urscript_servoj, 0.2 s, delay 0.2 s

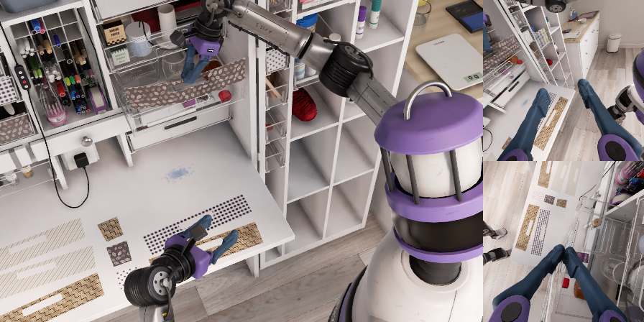R joints 87 44 -57 51 -94 93 -39, 661 -413 418, 29 33 -90, 72 -70 -3, 0. L joints 51 19 -44 99 -78 70 -44, 437 -54 385, -22 -90 -37, -97 23 0, 50. Torso joints 310. Camera 128 528 1421, 25 -58 -78, -93 -36 -3
servoj([1.5131, 0.7665, -0.9927, 0.8959, -1.6324, 1.6234, -0.6802]) # right
rq_move(255) # right
servoj([0.8978, 0.3386, -0.7761, 1.7343, -1.3669, 1.2195, -0.7661]) # left
rq_move(128) # left
set_torso([0.310])

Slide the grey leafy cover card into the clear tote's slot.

servoj([1.5853, 0.6588, -1.0161, 0.6072, -1.6676, 1.6173, -0.8490]) # right
servoj([0.8976, 0.3386, -0.7757, 1.7342, -1.3659, 1.2199, -0.7668]) # left
